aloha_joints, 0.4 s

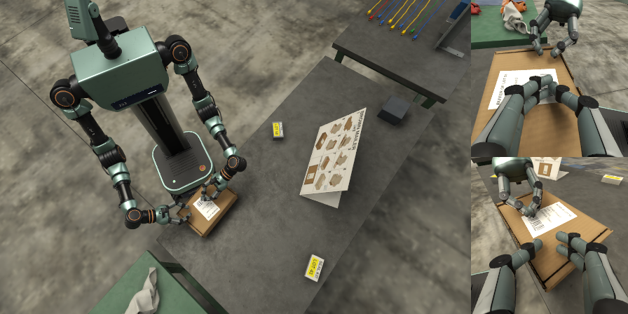R joints 27 -1 65 59 -82 7, 600 -33 900, 17 85 -49, 98 -18 1, 20, tips 0 -19 145, 12 18 147, -12 18 146. L joints 23 4 72 63 -85 8, 574 67 900, 15 -85 -50, -99 -17 -1, 0, tips 0 6 144, 12 -3 146, -12 -4 146. Torso joints 751. Base. Camera 962 120 2093, -39 13 -91, 44 90 -6
[0.399, 0.066, 1.265, 1.094, -1.482, 0.147, 0.00, 0.000, 0.006, 0.144, 0.012, -0.003, 0.146, -0.012, -0.004, 0.146, 0.479, -0.009, 1.139, 1.034, -1.424, 0.126, 0.16, 0.000, -0.019, 0.145, 0.012, 0.018, 0.147, -0.012, 0.018, 0.146, 0.751, 0.000, 0.000, 0.000]

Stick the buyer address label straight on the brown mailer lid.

[0.359, 0.061, 1.362, 1.087, -1.514, 0.204, 0.00, 0.000, 0.005, 0.144, 0.012, -0.003, 0.146, -0.012, -0.003, 0.145, 0.471, -0.010, 1.194, 1.021, -1.452, 0.175, 0.18, 0.000, -0.020, 0.145, 0.012, 0.018, 0.147, -0.012, 0.021, 0.148, 0.751, 0.000, 0.000, 0.000]
